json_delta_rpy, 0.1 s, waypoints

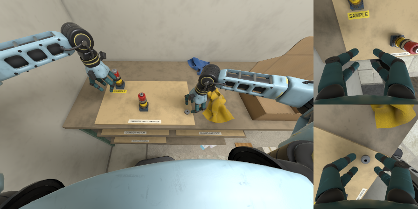R 392 -255 82, -1 0 -100, -97 -24 0, 41, tips 18 -29 130, 19 29 131, -19 28 131, -19 -28 131. L 496 175 202, 0 -1 -100, -26 -96 1, 31, tips 19 23 131, 19 -24 131, -19 -24 131, -19 24 131. Base. Camera 122 -11 587, 52 -8 -85, -15 -99 0

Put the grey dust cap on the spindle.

{"right": {"position": {"x": -0.1, "y": 0.0, "z": -1.5}, "rotation": {"roll": -0.1, "pitch": -0.2, "yaw": 0.6}, "thumb": {"thumb_x": 0.0, "thumb_y": -0.1, "thumb_z": 0.0}, "index": {"index_x": 0.0, "index_y": 0.0, "index_z": -0.1}, "middle": {"middle_x": 0.0, "middle_y": 0.2, "middle_z": 0.0}, "ring": {"ring_x": 0.0, "ring_y": -0.2, "ring_z": 0.0}}, "left": {"position": {"x": 12.9, "y": 63.6, "z": 3.8}, "rotation": {"roll": 0.3, "pitch": -0.2, "yaw": 0.6}, "thumb": {"thumb_x": 0.0, "thumb_y": 0.1, "thumb_z": 0.0}, "index": {"index_x": 0.0, "index_y": -0.1, "index_z": -0.1}, "middle": {"middle_x": 0.0, "middle_y": -0.1, "middle_z": -0.1}, "ring": {"ring_x": 0.0, "ring_y": 0.1, "ring_z": -0.1}}, "base": {"forward": 0.0, "left": 0.2, "turn_left": 0.0}}
